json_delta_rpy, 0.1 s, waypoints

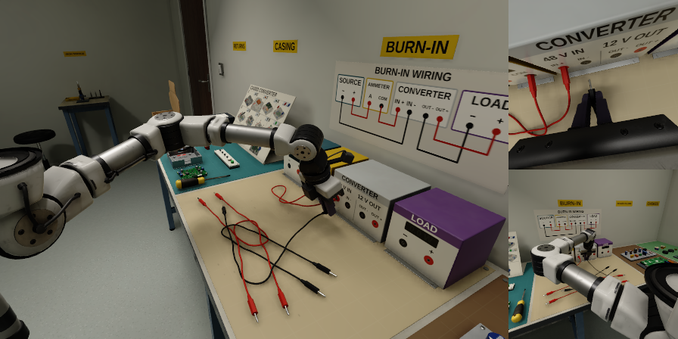R 846 -211 54, 38 -11 -92, -25 -97 1, 11. Base. Camera 307 -539 466, 58 69 -43, 76 -65 -2

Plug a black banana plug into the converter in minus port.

{"arm": {"position": {"x": 8.2, "y": -1.9, "z": -2.2}, "rotation": {"roll": -0.2, "pitch": -0.4, "yaw": -0.4}, "grip": 0.00}, "base": {"forward": 0.4, "left": -0.3, "turn_left": 0.0}}
